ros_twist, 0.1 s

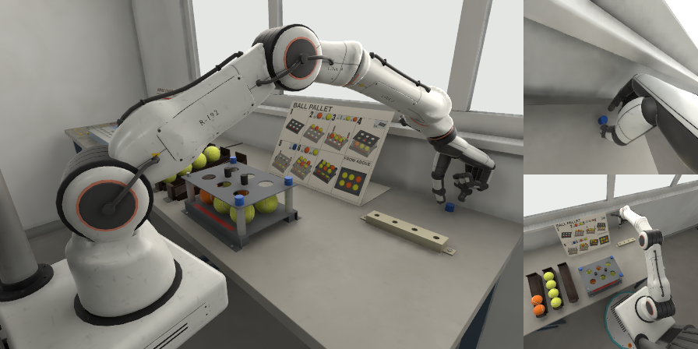R 831 -334 46, 0 0 -100, 74 -67 1, 22, tips 21 36 176, 21 97 178, 9 62 105, -14 57 94, -30 56 85. Base. Camera -85 -450 436, 69 63 -37, 66 -75 -4

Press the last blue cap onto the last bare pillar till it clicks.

twist: {linear: {x: 0.002, y: -0.003, z: -0.063}, angular: {x: 0.00, y: 0.00, z: 0.00}}
gripper: {position: 0.022}
thumb: {thumb_x: 0.000, thumb_y: 0.000, thumb_z: 0.000}
index: {index_x: 0.000, index_y: 0.000, index_z: 0.000}
middle: {middle_x: 0.000, middle_y: 0.000, middle_z: 0.000}
ring: {ring_x: 0.000, ring_y: 0.000, ring_z: 0.000}
little: {little_x: 0.000, little_y: 0.000, little_z: 0.000}
cmd_vel: {linear: {x: 0.000, y: 0.000}, angular: {z: 0.00}}
